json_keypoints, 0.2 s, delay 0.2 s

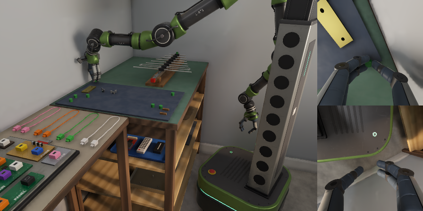R 103 -220 415, 12 0 -99, 99 0 12, 30, tips 0 -24 146, 12 23 147, -12 23 147. L 728 511 833, 0 0 -100, 99 -17 0, 5, tips 0 11 145, 12 -10 147, -12 -12 147. Base. Camera -360 1245 1260, 59 -69 -42, -76 -65 0
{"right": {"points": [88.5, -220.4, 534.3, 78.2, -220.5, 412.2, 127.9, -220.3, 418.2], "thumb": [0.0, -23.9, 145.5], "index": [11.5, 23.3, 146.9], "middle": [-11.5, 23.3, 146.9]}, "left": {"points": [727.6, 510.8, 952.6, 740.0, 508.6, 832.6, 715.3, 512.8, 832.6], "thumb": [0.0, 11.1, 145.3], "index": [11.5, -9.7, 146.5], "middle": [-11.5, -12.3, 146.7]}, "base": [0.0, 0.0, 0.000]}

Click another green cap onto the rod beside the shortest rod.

{"right": {"points": [88.5, -220.6, 534.3, 78.2, -220.5, 412.1, 127.8, -220.4, 418.2], "thumb": [0.0, -24.4, 146.2]}, "left": {"points": [716.3, 489.5, 1020.6, 726.0, 487.1, 900.6, 706.5, 491.5, 900.6], "thumb": [0.0, 4.3, 142.5], "index": [11.5, -3.7, 144.5], "middle": [-11.5, -5.6, 144.0]}}
